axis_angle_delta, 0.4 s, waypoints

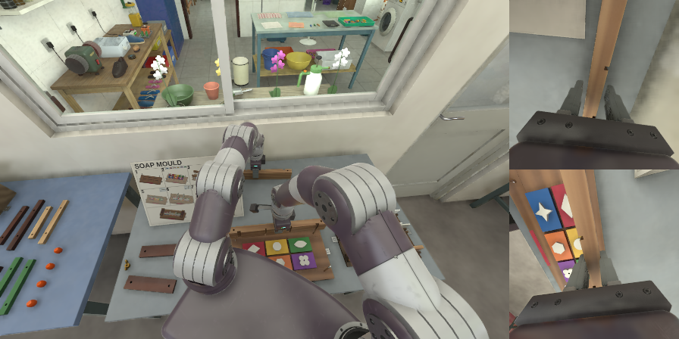R 302 97 132, 0 -1 -100, 83 56 -1, 24. L 552 324 40, 0 -1 -100, 87 49 0, 42. Base. Camera 10 38 836, 55 29 -78, 47 -88 0

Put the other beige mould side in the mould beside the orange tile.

right position: 0.0 0.0 0.1; gripper: 1.4
left position: 0.0 0.0 0.0; rotation: 0.41 -0.91 0.02 0.3; gripper: 0.0
base: 0.0 0.0 0.0
